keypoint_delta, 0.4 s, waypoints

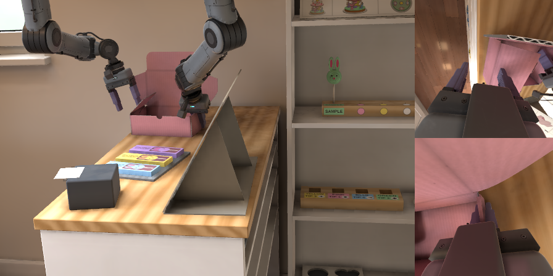R -48 510 1959, 15 85 51, 96 0 -29, 11. L -300 441 1996, 27 96 -2, 91 -27 -31, 70. Base. Camera 534, -1 28 96, 100 5 0

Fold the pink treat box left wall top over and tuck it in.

R499507496506498500497498503 L531509476517491523513497532 B500500500
